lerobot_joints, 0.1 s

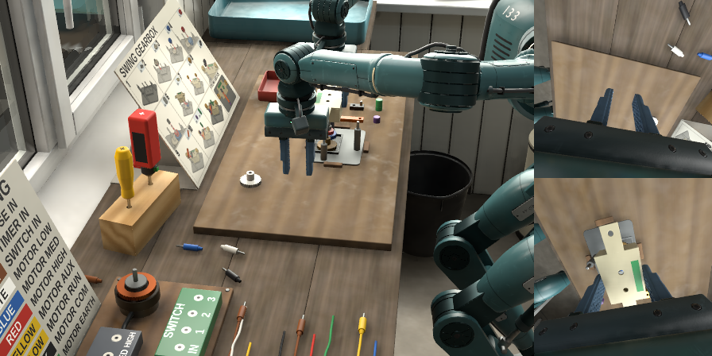R joints 95 12 -92 84 95 -89 -18, 469 7 132, 0 1 -100, 100 -1 0, 57. L joints 118 50 -124 92 -72 79 125, 491 305 143, -1 0 -100, 100 0 -1, 32. Torso joints 291. Base. Camera 288 1635 973, 16 -83 -54, -98 -18 -2
{"right_j1.pos": 94.8, "right_j2.pos": 12.0, "right_j3.pos": -92.1, "right_j4.pos": 83.7, "right_j5.pos": 95.1, "right_j6.pos": -89.0, "right_j7.pos": -17.9, "right_grip.pos": 52, "left_j1.pos": 118.4, "left_j2.pos": 50.2, "left_j3.pos": -124.3, "left_j4.pos": 92.3, "left_j5.pos": -72.1, "left_j6.pos": 78.9, "left_j7.pos": 124.7, "left_grip.pos": 29, "t1.pos": 291.3, "forward.pos": 0.0, "left.pos": 0.0, "turn_left.pos": 0.0}

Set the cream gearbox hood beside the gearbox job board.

{"right_j1.pos": 94.7, "right_j2.pos": 12.0, "right_j3.pos": -92.1, "right_j4.pos": 82.4, "right_j5.pos": 95.0, "right_j6.pos": -89.0, "right_j7.pos": -19.2, "right_grip.pos": 43, "left_j1.pos": 118.4, "left_j2.pos": 50.2, "left_j3.pos": -124.3, "left_j4.pos": 92.3, "left_j5.pos": -72.1, "left_j6.pos": 78.9, "left_j7.pos": 124.7, "left_grip.pos": 29, "t1.pos": 291.4, "forward.pos": 0.0, "left.pos": 0.0, "turn_left.pos": 0.0}
